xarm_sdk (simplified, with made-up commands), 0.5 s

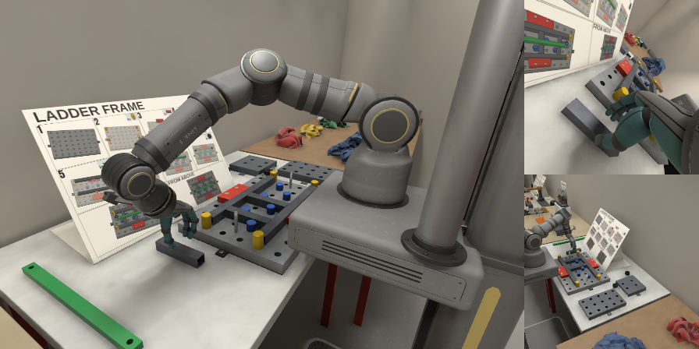R 400 250 23, 0 -1 -100, 3 -100 1, 34, tips 13 16 105, 20 63 106, 6 63 105. Base. Camera -10 613 388, 46 -81 -37, -86 -51 3
arm.set_servo_cartesian([399.8, 250.4, 23.5, 179.6, -0.2, 1.5])
arm.set_gripper_position(358)
arm.move_thumb(12.7, 16.2, 104.5)
arm.move_index(19.7, 62.9, 105.6)
arm.move_middle(5.6, 62.7, 105.4)
base.move(0.0, 0.0, 0.0)

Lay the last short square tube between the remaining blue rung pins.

arm.set_servo_cartesian([399.8, 250.9, 10.7, 179.9, -0.3, 1.8])
arm.set_gripper_position(359)
arm.move_thumb(12.9, 15.3, 104.5)
arm.move_index(19.6, 63.0, 105.5)
arm.move_middle(5.5, 62.5, 105.4)
base.move(0.0, 0.2, 0.0)
